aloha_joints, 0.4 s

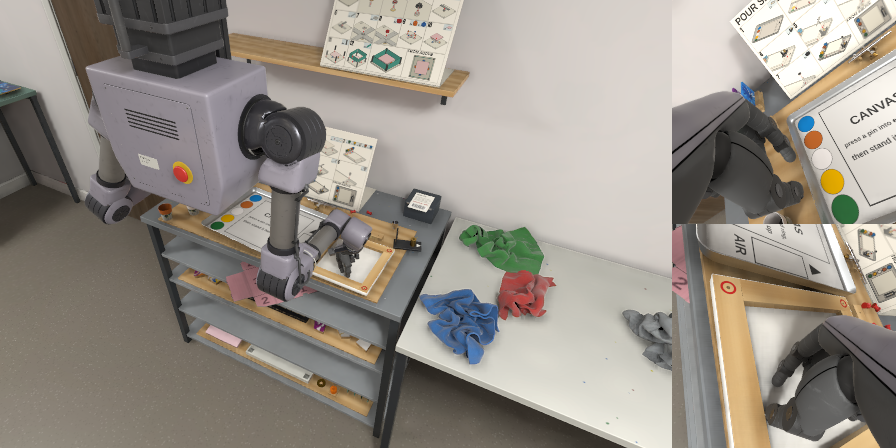R joints -13 -3 100 14 -68 -51, 340 -215 42, -10 -17 -98, 69 69 -19, 8, tips 15 31 124, 22 63 126, 5 44 74, -11 40 66, -27 38 59. L joints -14 22 131 15 -83 15, 381 330 252, -8 0 -100, -100 0 8, 10, tips 15 -29 124, 22 -64 125, 5 -44 75, -11 -40 66, -27 -37 60. Torso joints 737. Base. Camera -583 -615 1019, 71 34 -61, 44 -90 2
[-0.238, 0.387, 2.291, 0.268, -1.456, 0.257, 0.10, 0.015, -0.029, 0.124, 0.022, -0.064, 0.125, 0.005, -0.044, 0.075, -0.011, -0.040, 0.066, -0.027, -0.037, 0.060, -0.228, -0.060, 1.750, 0.251, -1.181, -0.886, 0.08, 0.015, 0.031, 0.124, 0.022, 0.063, 0.126, 0.005, 0.044, 0.074, -0.011, 0.040, 0.066, -0.027, 0.038, 0.059, 0.737, 0.000, 0.000, 0.000]

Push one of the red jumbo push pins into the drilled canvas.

[-0.240, 0.388, 2.293, 0.268, -1.456, 0.257, 0.10, 0.014, -0.029, 0.124, 0.022, -0.064, 0.125, 0.005, -0.044, 0.075, -0.011, -0.040, 0.067, -0.027, -0.037, 0.059, -0.270, -0.047, 1.779, 0.261, -1.176, -0.887, 0.12, 0.015, 0.028, 0.124, 0.022, 0.064, 0.126, 0.005, 0.044, 0.074, -0.011, 0.040, 0.066, -0.027, 0.038, 0.060, 0.737, 0.000, 0.000, 0.000]
